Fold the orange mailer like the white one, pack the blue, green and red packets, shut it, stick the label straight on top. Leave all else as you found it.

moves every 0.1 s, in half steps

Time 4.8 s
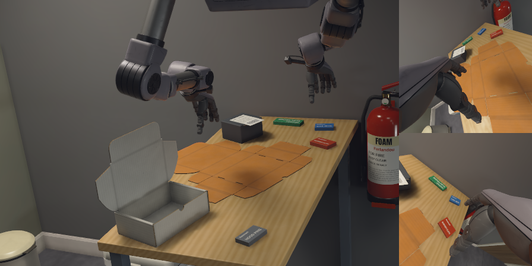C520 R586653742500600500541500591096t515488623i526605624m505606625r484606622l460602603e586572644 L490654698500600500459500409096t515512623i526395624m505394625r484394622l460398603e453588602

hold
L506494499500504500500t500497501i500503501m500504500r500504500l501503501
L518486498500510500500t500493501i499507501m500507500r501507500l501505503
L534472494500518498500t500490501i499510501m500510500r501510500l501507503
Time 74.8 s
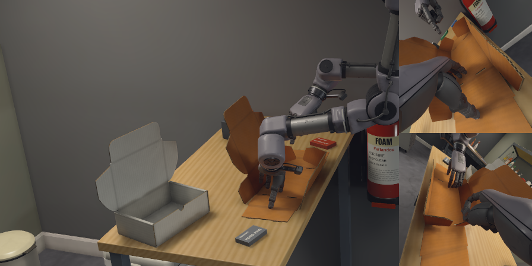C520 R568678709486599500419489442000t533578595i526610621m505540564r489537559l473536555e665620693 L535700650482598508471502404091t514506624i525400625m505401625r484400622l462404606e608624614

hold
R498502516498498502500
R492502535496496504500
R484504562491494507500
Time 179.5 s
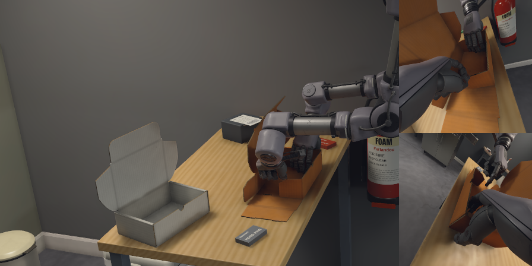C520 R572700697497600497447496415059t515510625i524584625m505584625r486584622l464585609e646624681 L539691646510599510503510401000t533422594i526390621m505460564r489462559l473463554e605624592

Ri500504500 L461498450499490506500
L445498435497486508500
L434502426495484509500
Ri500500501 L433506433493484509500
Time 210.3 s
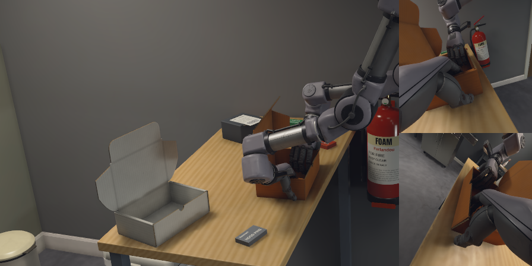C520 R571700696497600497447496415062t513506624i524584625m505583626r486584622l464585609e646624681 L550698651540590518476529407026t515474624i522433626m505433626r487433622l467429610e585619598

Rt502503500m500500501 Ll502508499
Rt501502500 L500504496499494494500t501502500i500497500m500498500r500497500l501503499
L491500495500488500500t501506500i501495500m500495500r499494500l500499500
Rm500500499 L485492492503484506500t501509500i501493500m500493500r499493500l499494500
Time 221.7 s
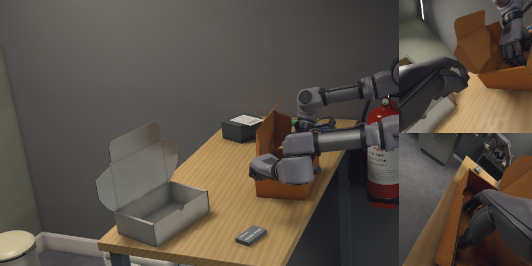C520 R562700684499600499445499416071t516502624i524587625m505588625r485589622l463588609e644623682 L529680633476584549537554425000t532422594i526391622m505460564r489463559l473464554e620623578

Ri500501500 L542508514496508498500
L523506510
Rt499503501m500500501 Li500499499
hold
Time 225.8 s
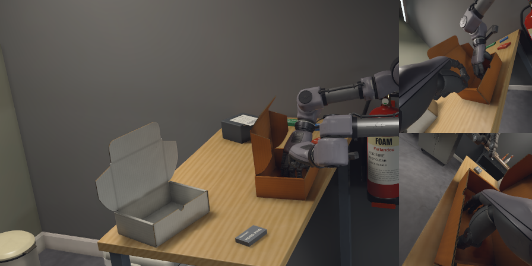C520 R562700684499600499445499416071t516503624i524588625m505589625r485589622l463588609e644623682 L557677638485588545529547417000t532422594i527389621m505460564r489463559l473464554e646624584

R514508499 L499476488504496496500
R512484499 L498454476509492493500
R508450499 L494428466515488488500
R500424500t500499500i500501500 L492412459517486486500
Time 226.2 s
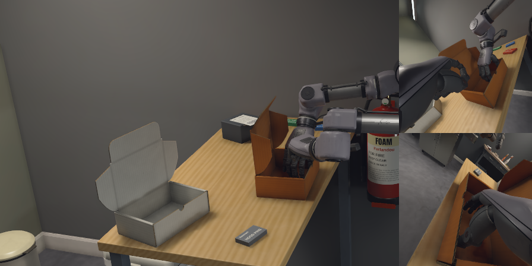C520 R564695684499600499446499416069t515505624i524588625m505589626r485589622l463588609e647624681 L557666634487586550537551422000t532422594i527389621m505460564r489463559l473464554e648624577

R498418498 L487406457519484486500
R500430500 L489406457520482484500
R500452500 L490406459520484484500
R500474500 L490406459521484486500
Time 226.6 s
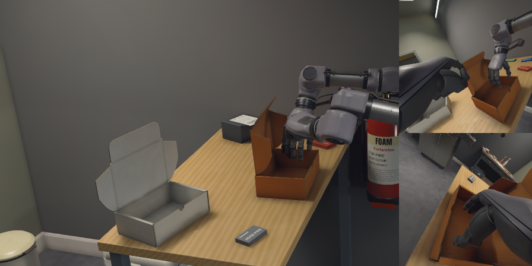C520 R564680684499600499446498416070t515504624i524589625m505589626r485589622l463588609e649623678 L554645625490580560552555435000t532422594i527389621m505460564r489463559l473464554e648622561

R498490500 L489406457521484486500
L489408457518484484500
L489408457518482484500
L490420463517484488500
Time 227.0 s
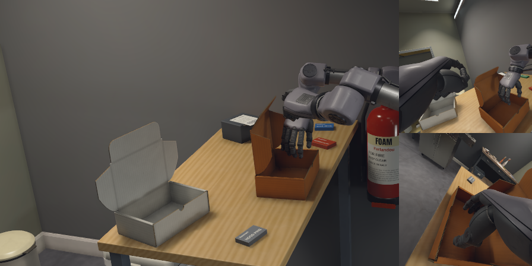C520 R564678684499600499446498416070t515504624i524589625m505589626r485589622l463588609e649623678 L552624616491572569565557450000t532422594i527389621m505460564r489463559l473464554e646614539

L495442474513490493500
L497468486510494495500
L498488496
hold
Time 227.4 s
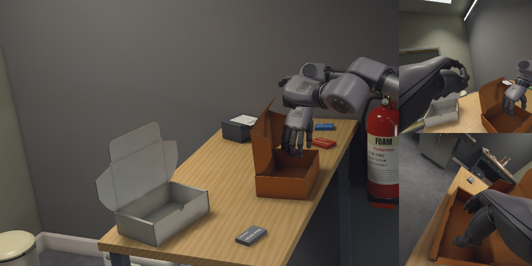C520 R564678684499600499446498416070t515504624i524589625m505589626r485589622l463588609e649623678 L551616612490568573570557457000t532422594i527389621m505460564r489463559l473464554e643607528

hold
hold
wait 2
L498502500
hold
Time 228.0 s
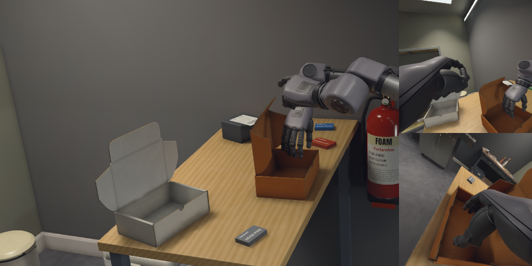C520 R564678684499600499446498416070t515504624i524589625m505589626r485589622l463588609e649623678 L551616613490567573570557457000t532422594i527389621m505460564r489463559l473464554e643607528

hold
hold
R513498511500508500500t500499500i500501500m500501499r500502500l500502499
R527496523500516500500
R542496538500526500500m500501500
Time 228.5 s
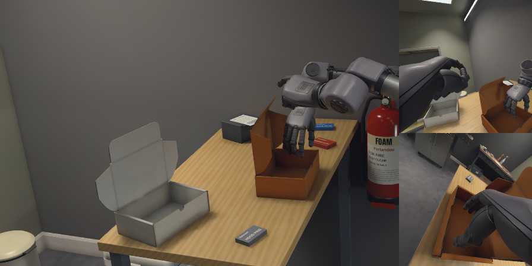C520 R566678686499600499441498419071t515504624i524590625m505590625r485590622l463587610e653624679 L551616613490567573570557457000t532422594i527389621m505460564r489463559l473464554e643607528

R549494547500534500500 L500500500
R552494551500536500500
R548494551500536500500
R544496552500536498500
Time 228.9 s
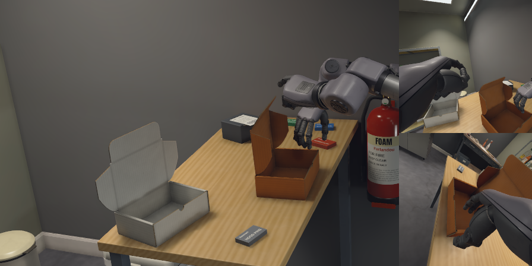C520 R577676697499600499422498437072t515504624i524590625m505590625r485591622l464587610e669624685 L551616613490567573570557457000t532422594i527389621m505460564r489463559l473464554e643607528

R540498552502536498500
R536500553502536500500
R531500551500538500500
R527502551500538500500
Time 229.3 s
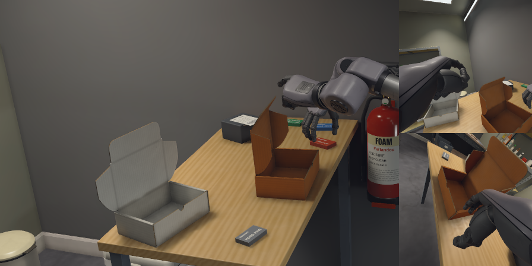C520 R585676708500600499408499461072t515504624i524590625m505590625r485591622l464587610e682622692 L551616613490567573570557457000t532422594i527389621m505460564r489463559l473464554e643607528

R525502552500536500500
R523502550500536500500
R521502550500536500500
R519504548500536500500
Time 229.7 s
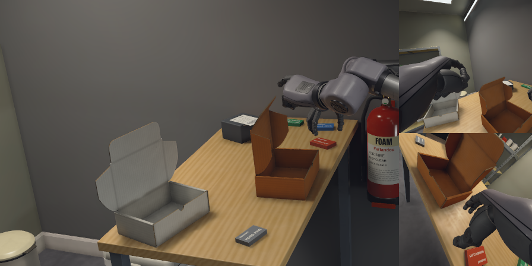C520 R590676719499600499401499488072t515504624i524590625m505590625r485591622l464587610e690619698 L551616613490567573570557457000t532422594i527389621m505460564r489463559l473464554e643607528

R517504550502538500500
R515506551502538500500
R513506549500536500500
R511504547500536498500
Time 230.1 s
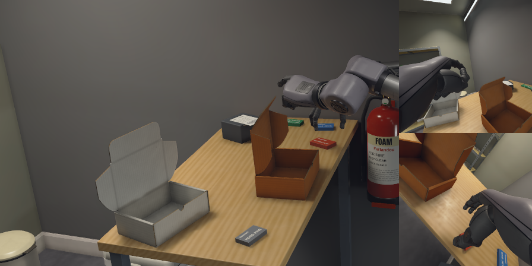C520 R594677730499600499401499516072t515504624i524590625m505590625r485591622l464587610e694617703 L551616612490567573570557457000t532422594i527389621m505460564r489463559l473464554e643607528

R511506547500536498500
R509506547500536500500
R509506549500538500500
R507506548500538500500
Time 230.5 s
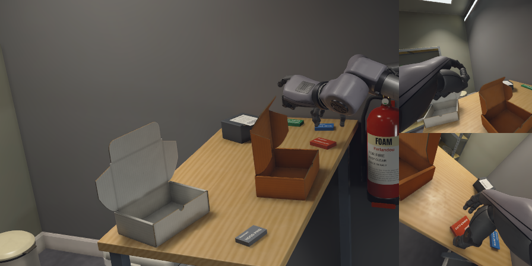C520 R596679740499600498409500542072t515504624i524590625m505590625r485591622l464587610e694616706 L551616613490567573570557457000t532422594i527389621m505460564r489463559l473464554e643607528

R507506548502538500500
R507506546502536498500
R507506544500536498500
R505504544500536500500
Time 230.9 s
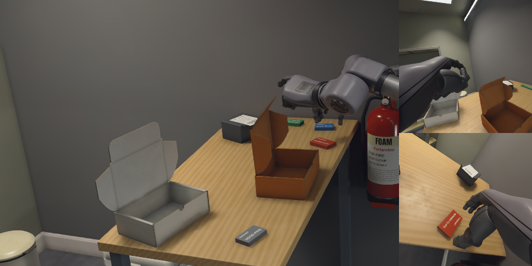C520 R597680750500600498425501566072t515504624i524590625m505590625r485591622l464587610e692616709 L551616613490567573570557457000t532422594i527389621m505460564r489463559l473464554e643607528

R505504546502536500500
R505506544502536498500
R505506544500538498500
R505504544500538500500
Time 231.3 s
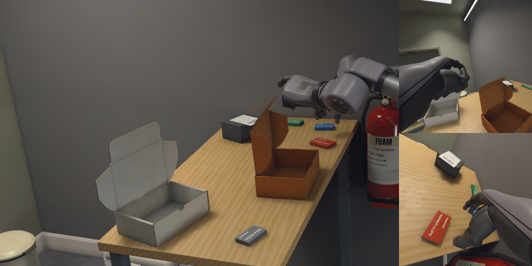C520 R599681760500600498446502584072t515504624i524590625m505590625r485591622l464587610e688617712 L551616612490567573570557457000t532422594i527389621m505460564r489463559l473464554e643607528

R507504544502536500500
R506506540500536498500
R504504540500536498500
R504502540502536500500
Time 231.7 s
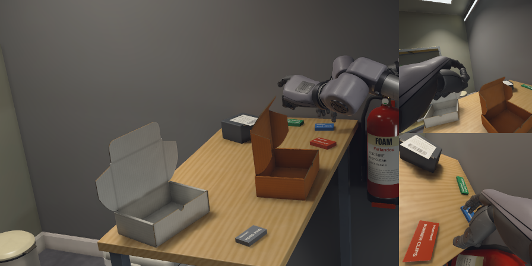C520 R600682769500600498471502596072t515504624i524590625m505590625r485591622l464587610e682618716 L551616613490567573570557457000t532422594i527389621m505460564r489463559l473464554e643607528

R506502540502536500500
R508504537502536498500
R508502537502538498500
R508502537502538500500
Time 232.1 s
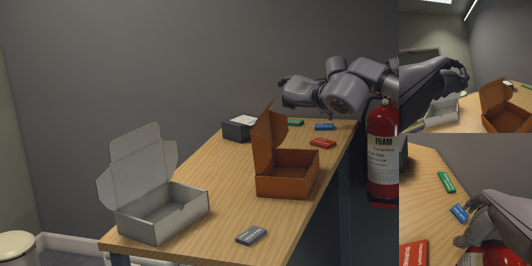C520 R601683778500600499499501600072t515504624i524590625m505590625r485591622l464587610e675618719 L551616613490567573570557457000t532422594i527389621m505460564r489463559l473464554e643607528

R508500537500536500500
R507500531500530500500
R507500525502524498500
R505502514502516498500
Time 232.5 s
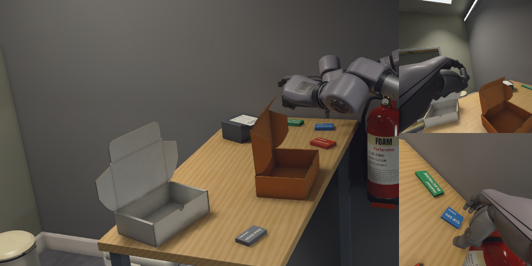C520 R603683785500600500522500598072t515504624i524590625m505590625r485591622l464587610e669618722 L551616613490567573570557457000t532422594i527389621m505460564r489463559l473464554e643607528

R500500504
hold
hold
R497510508t500503500i500499500m500498500r500499500l500500499
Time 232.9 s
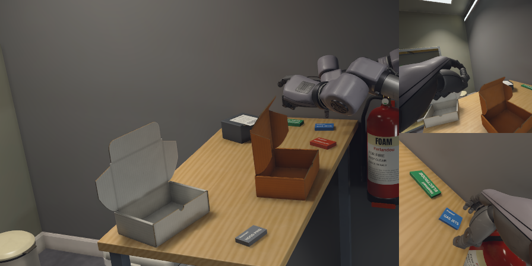C520 R603683785500600500525500597072t515504624i524590625m505590625r485591622l464587610e668618722 L551616613490567573570557457000t532422594i527389621m505460564r489463559l473464554e643607528

R494522519m500499500r500496500
R489538531500498500500t500509500i500496500m500498499
R486550540t500501500i500499500m500499500r500500499
R489552529t500502500i500499500r500499500
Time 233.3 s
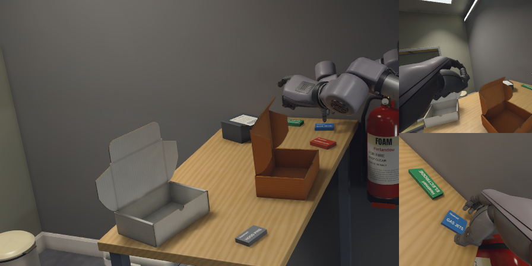C520 R601690792500600500524500597063t515510624i524587625m505588625r486588622l464583611e661618723 L551616613490567573570557457000t532422594i527389621m505460564r489463559l473464554e643607528

R494548517t500497500i500499500m500499500l499504499
R499540506
R500528502m500499500l499504499
R500516500l499503499
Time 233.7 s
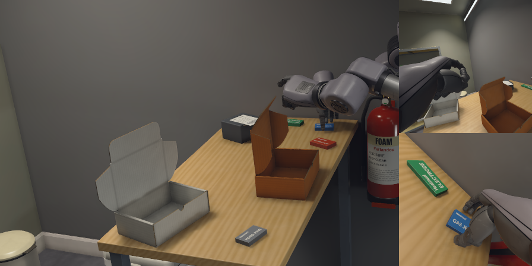C520 R601699794500600500524500597065t515507624i524587625m505587625r486587622l463587610e653617723 L551616613490567573570557457000t532422594i527389621m505460564r489463559l473464554e643607528

hold
hold
R500500500
Rt500502500i500498500m500498500r500499500l500499500
Rt500506500i500495500m500495500r500495500l501496500
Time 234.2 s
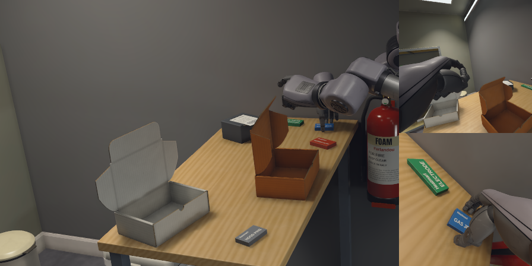C520 R601700794500600500524500597063t515508624i524585625m505586625r486586622l464586610e653618722 L551616613490567573570557457000t532422594i527389621m505460564r489463559l473464554e643607528

Rm500495500l501497500
Rt500505500i500495500m500495500r500495500l500500499
Rt500504500i500495500m500495500r500495500l499502498
Rt500504500i500495500m500495500r500495500
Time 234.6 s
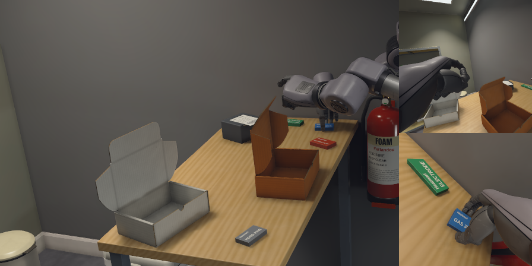C520 R600700794500600500524500597050t515514624i523579625m505579625r486579622l465582611e653618722 L551616613490567573570557457000t532422594i527389621m505460564r489463559l473464554e643607528

Rt500504500i500495500m500495500r500495500l499506498
Rt500504500i500495500m500495500r500495500l499506499
Rt500504500i500495500m500495500r500494500
Rt500499500i500499500m500499500r501494500
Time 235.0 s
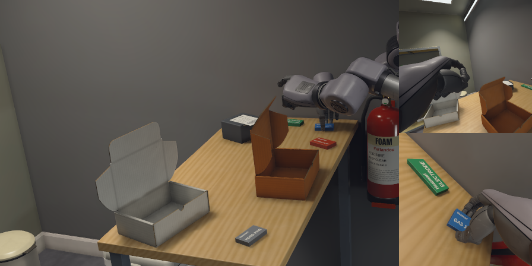C520 R600700794500600500524500597043t515516624i523574626m505574626r487573622l463588609e653618722 L551616613490567573570557457000t532422594i527389621m505460564r489463559l473464554e643607528

Rt500505500i500499500r500499500l500498500
Rt500510499i500497499m500499499r500499499
Rt501513498i500495499m500498499r500497499
Rt501511498i500494499m500497499l500498500
Rt500511498i499493499m500496499r500497499
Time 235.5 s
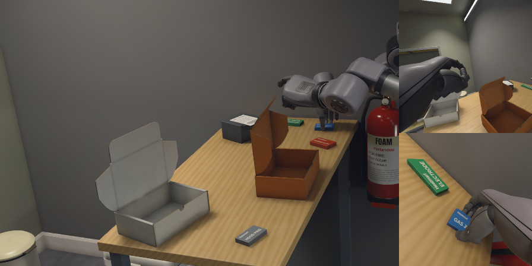C520 R601700794500600500524500597042t516518624i523574625m505574625r487573622l464585609e653618722 L551616613490567573570557457000t532422594i527389621m505460564r489463559l473464554e643607528

Rl500498500
Rl500498500
hold
hold
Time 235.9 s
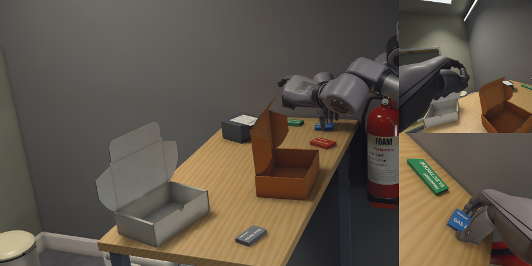C520 R600700794500600500524500597041t515517624i523573625m505574625r487573621l464583609e653618722 L551616613490567573570557457000t532422594i527389621m505460564r489463559l473464554e643607528

R500482500r500498500l500498500
R501460494500498500500
R505446471500490500500
R508440441500484500500l500498500
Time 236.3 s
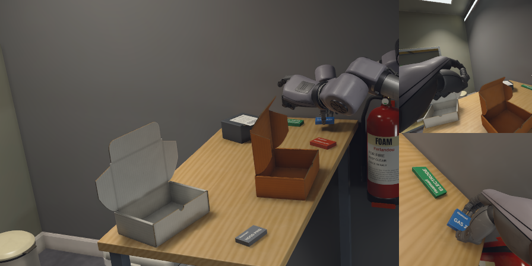C520 R601691789500600500519500598041t515517624i523573625m505574625r487573622l465581609e660618722 L551616613490567573570557457000t532422594i527389621m505460564r489463559l473464554e643607528

R511446416498478500500
R510452404498472500500
R512458400500472500500l500498500
R512458398500472500500
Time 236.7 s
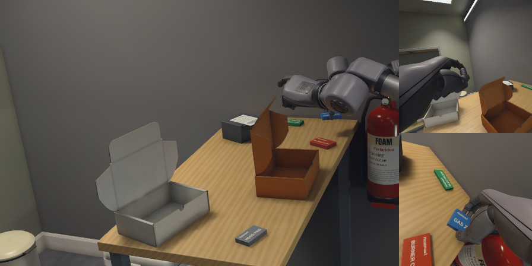C520 R603680769500600501500499600041t515517624i523573625m505574625r487573622l465579609e677619714 L551616613490567573570557457000t532422594i527389621m505460564r489463559l473464554e643607528

R512460398498472500500
R510460404498472500500t501512499m500497500l500498500
R508468425498478500500
R507480453500486500500
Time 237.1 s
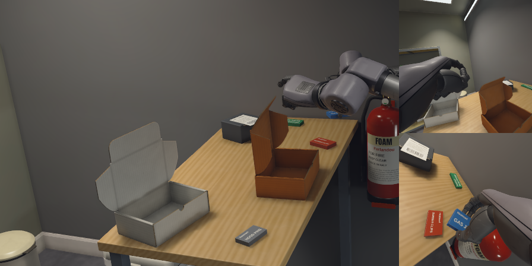C520 R605673751500600500482500598041t515517625i523573625m505574625r487573622l466577609e687620700 L551616612490567573570557457000t532422594i527389621m505460564r489463559l473464554e643607528

R504490477l500498500
R501498492
hold
hold
Rl500499500 B500501501
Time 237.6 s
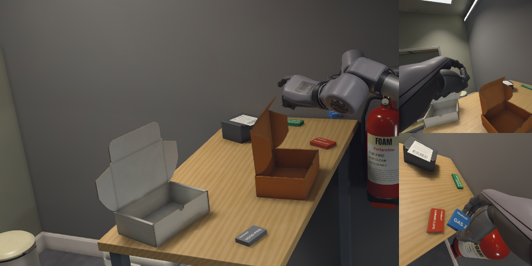C520 R606672749500600500481500598041t515517625i523573625m505574625r487573622l466575609e688620697 L551616613490567573570557457000t532422594i527389621m505460564r489463559l473464554e643607528

B499509505
B496523512
B494537519
Rm500497499l500498500 B492548525
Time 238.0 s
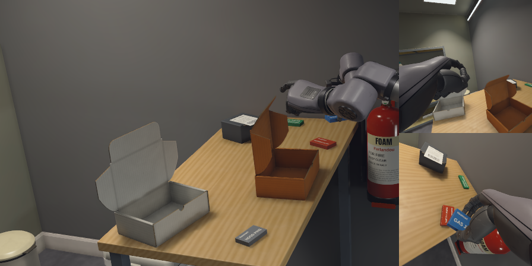C520 R600672736500600500477500597041t515517625i523574625m505574625r487573622l466574609e685620690 L551616597487567573572557460000t532422594i527389621m505460564r489463559l473464554e646607519

B491555529
B491553528
B492546524
B494534517
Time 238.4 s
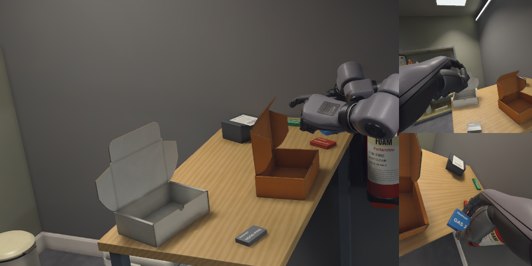C520 R591672708500600500469500595041t515517625i523573625m505574625r487573622l467573609e679620669 L553616566481567571575557466000t532422594i527389621m505460564r489463559l473464554e654607495

B497519510
hold
hold
hold
